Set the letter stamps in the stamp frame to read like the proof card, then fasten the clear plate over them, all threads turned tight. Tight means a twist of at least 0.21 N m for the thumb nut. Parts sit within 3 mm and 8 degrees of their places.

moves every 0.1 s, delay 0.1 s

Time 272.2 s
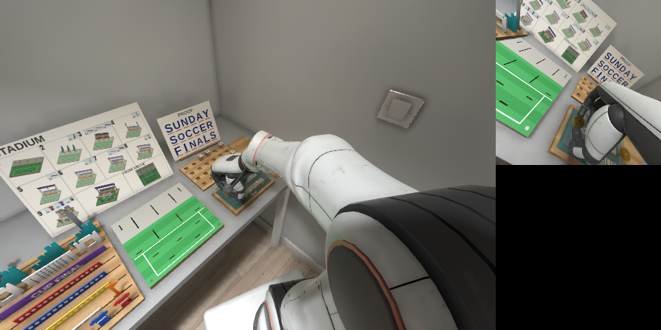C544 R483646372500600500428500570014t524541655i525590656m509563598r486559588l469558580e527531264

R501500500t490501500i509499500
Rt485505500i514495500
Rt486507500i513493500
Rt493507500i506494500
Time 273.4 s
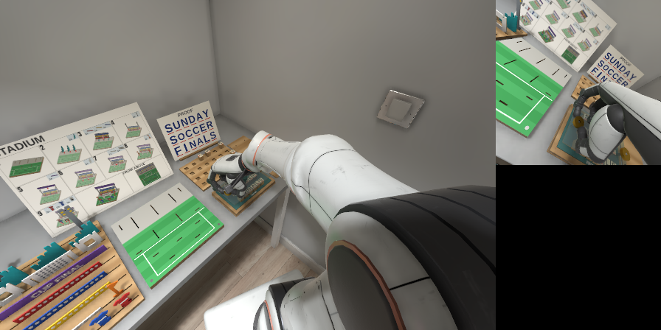C544 R483646372500600500428500570003t512549655i536583657m509563598r486559588l469558580e527531264

Rt511504497i494496497
Rt510505497i494495497
Rt509506497i495495497
Rt507507497
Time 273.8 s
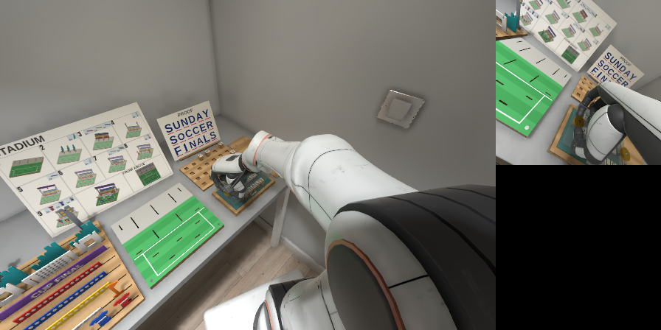C544 R483646372500600500428500570009t521544655i526587657m509563598r486559588l469558580e527531264

Rt503498500i498502500
Rt501496500i500504500
Rt499496500i502504500
Rt493499500i507501500
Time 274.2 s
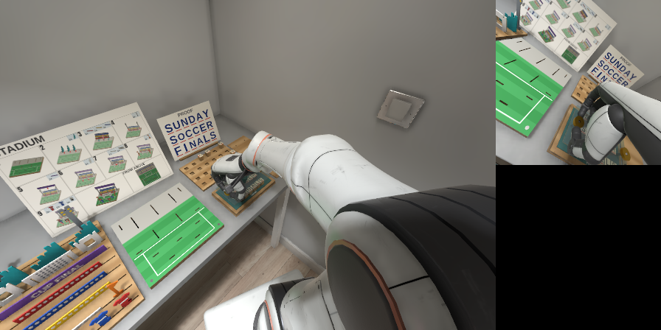C544 R483646372500600500428500570014t524541655i526591656m509563598r486559588l469558580e527531264

Rt487503500i513497500
Rt485507500i514494500
Rt490507500i509493500
Rt497507499i502493499
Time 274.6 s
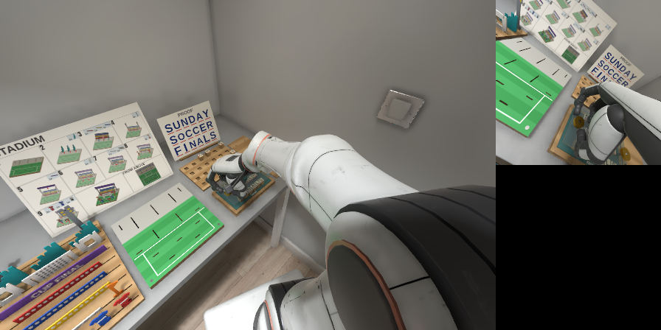C544 R483646372500600500428500570006t508547655i541585657m509563598r486559588l469558580e527531264

Rt504508499i497492498
Rt506508498i495492497
Rt506505499i495495498
Rt506504499
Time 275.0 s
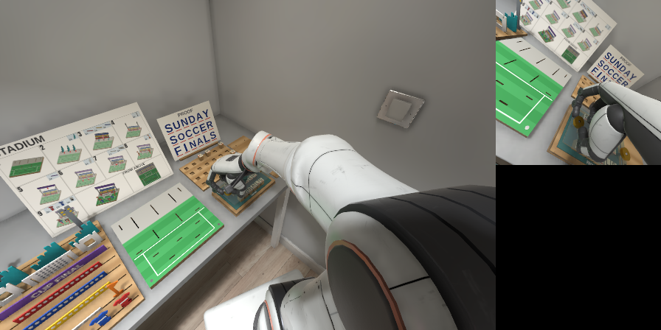C544 R483646372500600500428500570000t509551655i539581656m509563598r486559588l469558580e527531264

Rt507503499i495496498
R500500500t509503498i495497497
Rt510503497i493497497
Rt511503497i493497497
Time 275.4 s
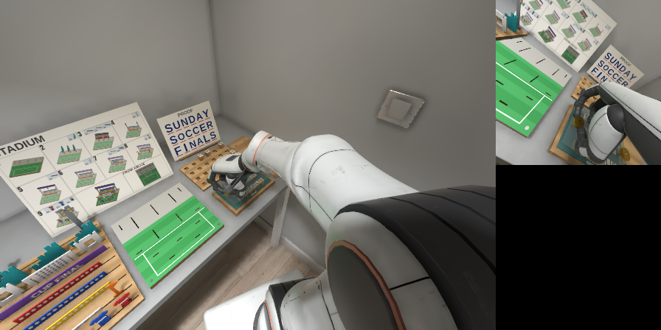C544 R483646372500600500428500570004t513548656i536584657m509563598r486559588l469558580e527531264

Rt511505497i493496497
Rt510506497i495495497
Rt508507497i497494497
Rt504500500i498501500
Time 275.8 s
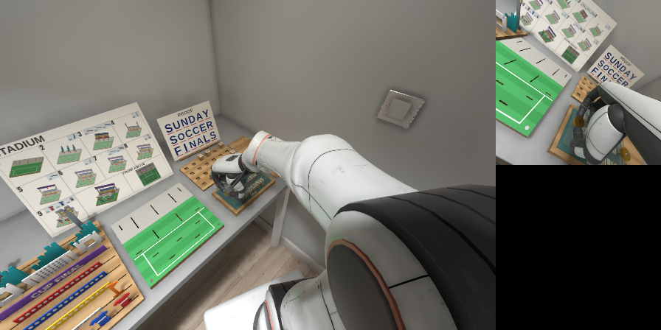C544 R483646372500600500428500570009t523544655i526587657m509563598r486559588l469558580e527531264

Rt502497500i499504500
Rt500496500i500504500
Rt495497500i504502500
Rt489501500i511499500
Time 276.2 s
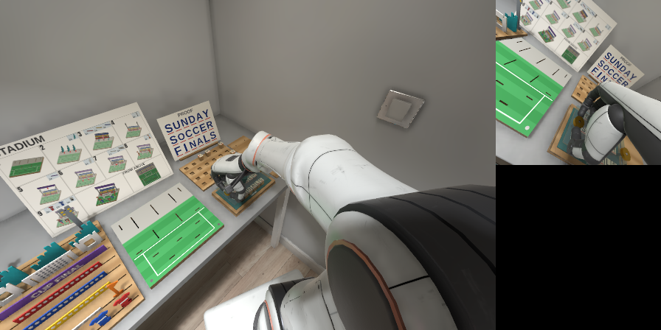C544 R483646372500600500428500570015t523540655i526591657m509563598r486559588l469558580e527531264

Rt485505500i515495500
Rt487508500i512493500
Rt494507499i505493499
Rt501508499i498493498
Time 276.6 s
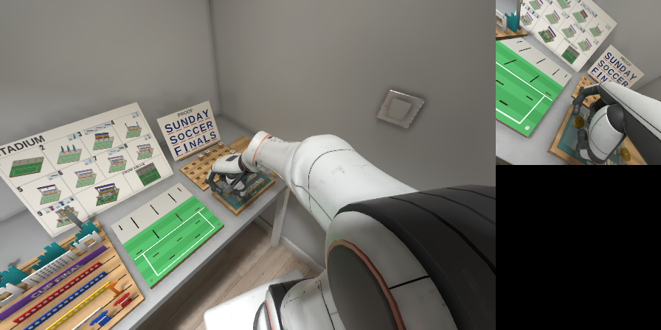C544 R483646372500600500428500570004t507548655i542584657m509563598r486559588l469558580e527531264

Rt506508499i495492498
Rt506506499i495494498
Rt506505499
Rt507504498i496496498
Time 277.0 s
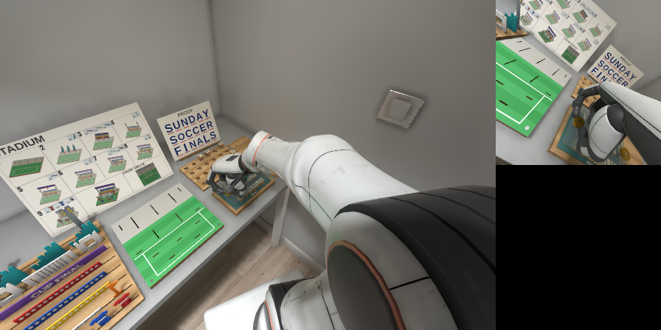C544 R483646372500600500428500570000t509551655i539581656m509563598r486559588l469558580e527531264

Rt508503498i495497498
Rt510503497i494497497
Rt511503497i493497497
Rt511504497i493497497
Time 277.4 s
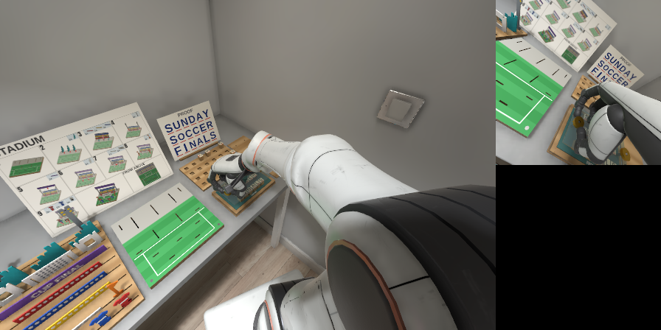C544 R483646372500600500428500570005t514547655i535584657m509563598r486559588l469558580e527531264

Rt510505497i493496497
Rt509507497
Rt505500500i497500500
Rt502498500i499503500
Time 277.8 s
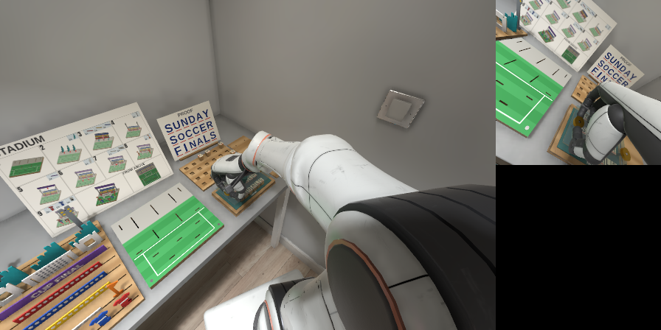C544 R483646372500600500428500570009t523544655i526587656m509563598r486559588l469558580e527531264

Rt501496500i500504500
Rt498497500i503503500
Rt491499500i508500500
Rt486504500i513496500
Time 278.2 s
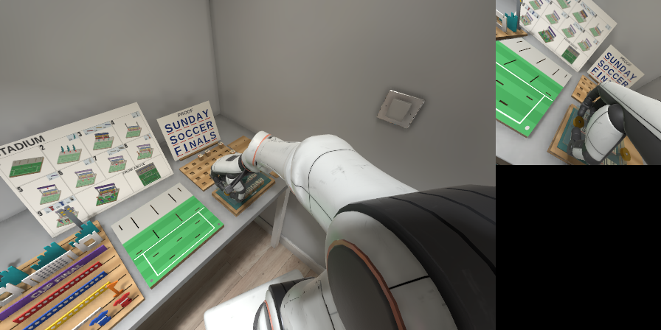C544 R483646372500600500428500570015t523540655i527591657m509563598r486559588l469558580e527531264

Rt485507500i513493500
Rt491508500
Rt499507499i501493499
Rt505508499i496492498
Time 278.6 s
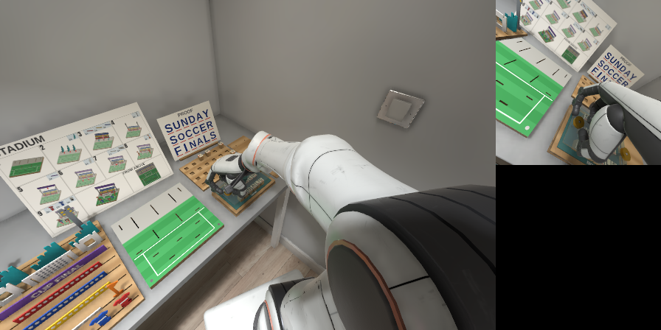C544 R483646372500600500428500570004t507548655i542584657m509563598r486559588l469558580e527531264

Rt506508498i495492497
Rt506505499i496495498
Rt507504499i496496498
Rt508503498i495497498
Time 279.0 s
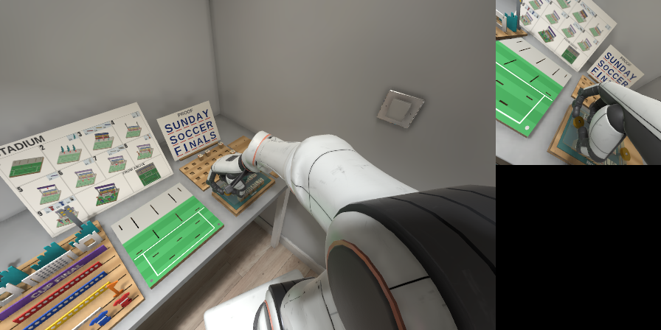C544 R483646372500600500428500570000t510550656i539581657m509563598r486559588l469558580e527531264

Rt509503497i494497497
Rt510503497i493497497
Rt511504497i493497497
Rt510505497i493496497
